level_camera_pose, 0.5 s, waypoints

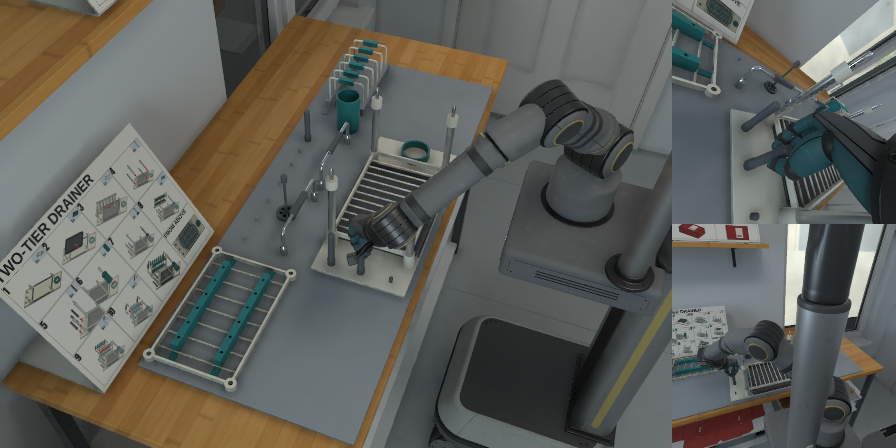R 51 1052 890, 3 100 6, -40 -4 92, 8, tips 13 27 104, 21 49 105, 5 46 105. Base. Camera 1141, 0 74 67, 100 0 0
R513763472503600506460496592008t500500500i500500500m500500500 B500500500

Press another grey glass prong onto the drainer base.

R513764472503600506460496592029t500492500i500510500m500516500
